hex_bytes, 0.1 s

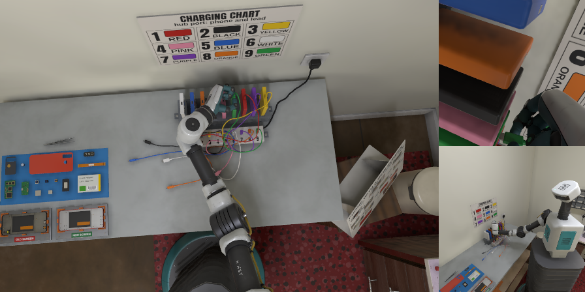R 52 1092 353, 90 41 16, -18 3 98, 0, tips 16 37 104, 19 58 108, 7 45 62, -10 43 56, -22 42 51. Base. Camera 2091, -1 99 17, 100 1 0

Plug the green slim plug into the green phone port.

7D57FF7EB800800800FFF80A7EC81380181A813800800800800800800800800800800800800
